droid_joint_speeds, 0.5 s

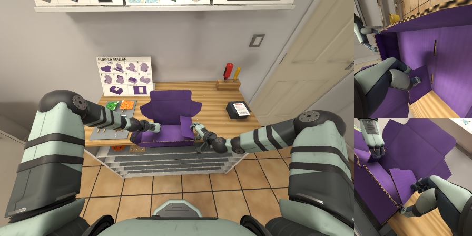R joints 104 36 28 118 -26 42 -68, 507 -97 929, 32 31 -90, 87 28 41, 56, tips 12 6 104, 18 74 105, 4 76 105, -10 79 102. L joints 111 16 9 94 -26 3 -126, 570 134 893, 65 5 -76, 13 97 18, 0, tips 17 -33 104, 17 -43 106, 4 -39 102, -10 -37 100. Torso joints 791. Base. Head 0 50. Camera 128 -2 1520, 64 0 -77, 0 -100 0

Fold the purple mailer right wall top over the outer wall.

[0.28, -0.66, 0.26, -0.13, 1.66, -0.05, 1.24, 0.29, 0.001, -0.001, 0.000, -0.002, -0.001, -0.002, -0.001, -0.005, 0.001, 0.000, -0.003, 0.000, -0.01, -0.01, 0.01, -0.02, 0.01, -0.01, 0.02, 0.99, 0.000, 0.000, 0.000, 0.000, 0.000, 0.000, 0.000, 0.000, 0.000, 0.000, 0.000, 0.000, -0.001, 0.000, 0.000, 0.000, 0.00, 0.00]
